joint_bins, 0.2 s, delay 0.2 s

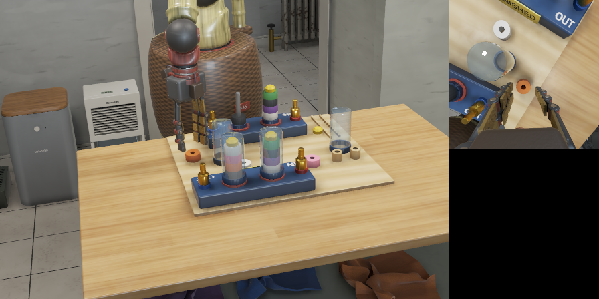R joints 41 20 35 87 -2 37 -45, 452 -401 67, 0 -1 -100, 10 -99 1, 52. Torso joints 291. Base. Camera 1724 -1244 769, -72 54 -44, 62 78 -6

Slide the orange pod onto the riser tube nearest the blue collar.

128 131 129 127 128 125 129 101 128 128 128 128
